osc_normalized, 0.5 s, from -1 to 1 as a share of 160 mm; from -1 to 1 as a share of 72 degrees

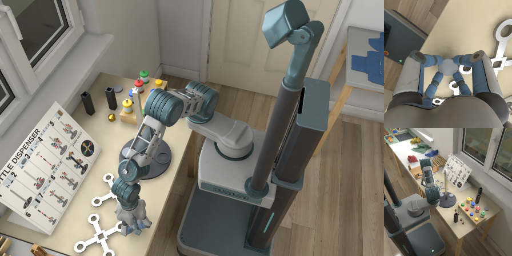R 347 371 34, 1 1 -100, 99 -12 0, 40, tips 0 -29 156, 29 0 156, 0 31 157, -30 0 156. Base. Camera 11 819 1281, 16 -60 -78, -96 -29 2

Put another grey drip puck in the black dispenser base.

[-0.132, -0.736, 0.106, -0.001, 0.001, -0.187, 0.69, 0.000, 0.000, 0.000, 0.000, 0.000, 0.000, 0.000, 0.000, 0.000, 0.000, 0.000, 0.000, 0.000, 0.000, 0.000]
